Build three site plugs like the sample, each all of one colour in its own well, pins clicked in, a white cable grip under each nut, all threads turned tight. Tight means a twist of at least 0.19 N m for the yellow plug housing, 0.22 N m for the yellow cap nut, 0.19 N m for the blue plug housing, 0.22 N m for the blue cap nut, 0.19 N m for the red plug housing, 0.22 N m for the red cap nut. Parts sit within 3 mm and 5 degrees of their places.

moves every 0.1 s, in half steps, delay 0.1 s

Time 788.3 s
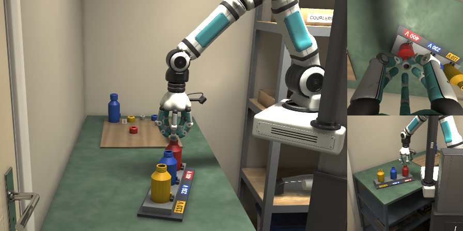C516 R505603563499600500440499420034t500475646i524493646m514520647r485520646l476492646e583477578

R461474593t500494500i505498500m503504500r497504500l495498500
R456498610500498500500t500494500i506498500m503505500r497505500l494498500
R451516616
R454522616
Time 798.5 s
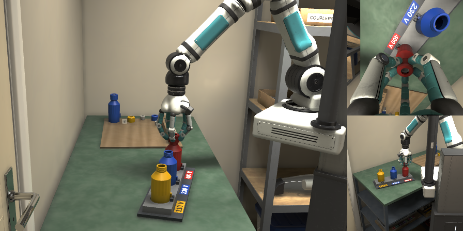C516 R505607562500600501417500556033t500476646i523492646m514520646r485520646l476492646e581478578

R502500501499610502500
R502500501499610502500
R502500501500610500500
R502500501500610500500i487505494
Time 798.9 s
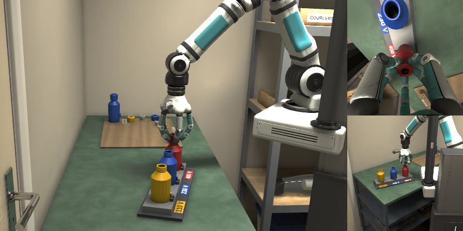C516 R505607562500600500482500598034t500476646i523493645m514520646r485520646l476492646e581478578

R502500501500610500500
R502500501500610500500
R502500501500608500500
R502500501502600501500
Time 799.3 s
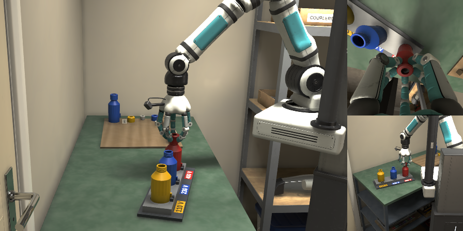C516 R505607562501600500558500581034t500476646i523493646m514520646r485520646l476492646e581478578

R503500502502590501500t500510495i488504494m492487493r508488493
R503500502500562500500t500505498i494502498m496494497r504494497l507503497
R502500501t500499500i500501500m499500500r500500501l500500501
Ri501500500m500501500r499500500l499500500
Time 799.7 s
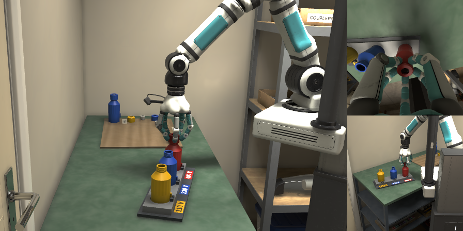C516 R505607562501600500592499539035t500475646i524492646m515521646r485521646l476492646e581478578

Rr499500500
Rt500499499i501500499m500500499r499500499l499499499
Rt500498500i501500500m501501500r499501500
Rt500495500i504499500m503504500r497503500l496498500
Rt500496500
Rr499502500
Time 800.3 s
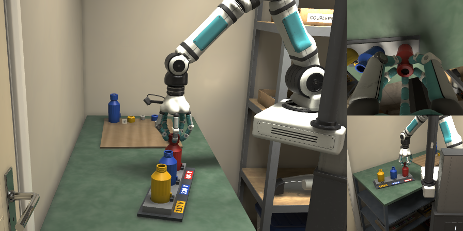C516 R505607562501600500592499539041t500472646i526492646m516523646r483523647l473491646e581478578

Rt500499500m501501500
Ri501499501r500501500l499500500
R503498500500480500500t500499501
R503498500500448500500
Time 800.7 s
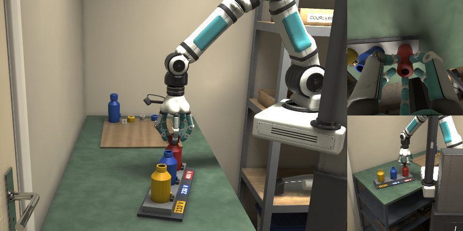C516 R505607562501600500591499541046t500469646i529490646m518526647r482525647l470490647e581478578

R503498500499420502500i501500500
R503498502499402502500
R503498502500394500500
R502498501500392500500
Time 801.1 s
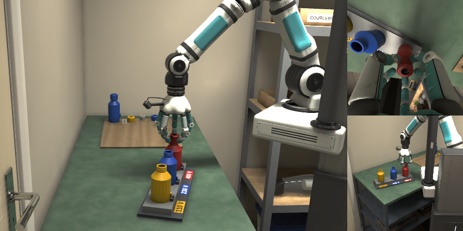C516 R505607562500600500552500586047t500468647i530490647m518526647r482526647l470490647e581478578

R501498498500390500500
R502498501499390502500
R502498501499390502500
R503498502500392500500
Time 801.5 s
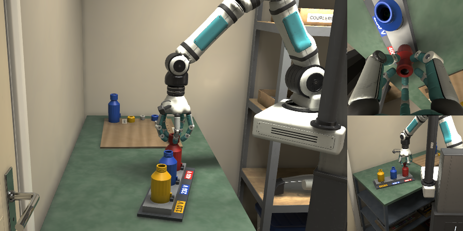C516 R505607562500600500474500597047t500468647i530490647m518526647r482526647l470490647e581478578

R503498500500392500500
R503498500500390500500
R503498500500390500500
R503498502500390500500
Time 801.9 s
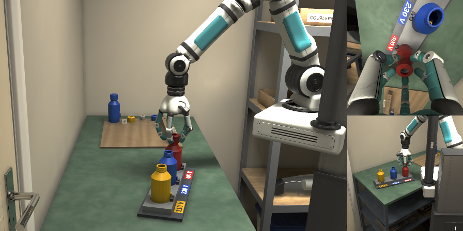C516 R505607562500600500413500549047t500468647i530490647m518526647r482526647l470490647e581478578

R502498501500390500500
R502498501500392500500
R503498500500392500500
R503498500500390500500
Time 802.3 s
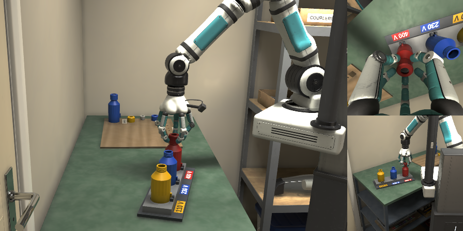C516 R505607562500600500404500471047t500468647i530490647m518526647r482526647l470490647e581478578

R503498500500390500500
R502498501500390500500
R503498502500390500500
R503498502500392500500
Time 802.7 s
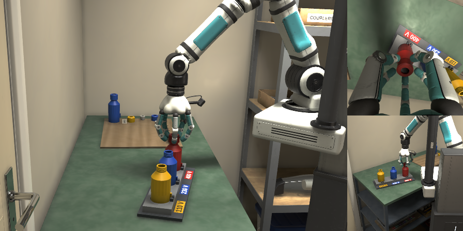C516 R505607562500600500455500411047t500468647i530490647m518526647r482526647l470490647e581478578

R503498500500392500500
R503498500499390502500
R503498500499390502500
R503498502502390501500
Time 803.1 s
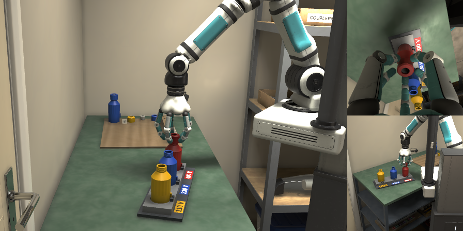C516 R505607562500600500532500405047t500468647i530490647m518526647r482526647l470490647e581478578

R502498501502390501500
R503498500500392500500
R503498500500396500500t500503500i498501500m499498500r501498500l502501500
R503498502500406500500t500506500i494502500m497495500r503495500l506502500
